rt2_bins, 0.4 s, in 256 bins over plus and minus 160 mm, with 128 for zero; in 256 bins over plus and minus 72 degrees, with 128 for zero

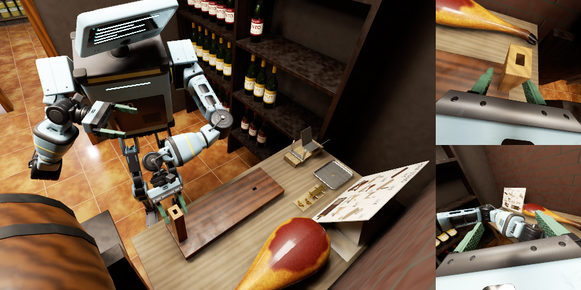R 380 -18 441, 38 91 -16, 92 -39 -3, 110. L 602 65 166, 72 19 -66, 27 -96 3, 62. Base. Camera 1055 61 942, -67 23 -70, 32 95 1

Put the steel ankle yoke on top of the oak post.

0 128 128 128 128 128 128 0 102 121 161 128 128 128 112 128 128 128
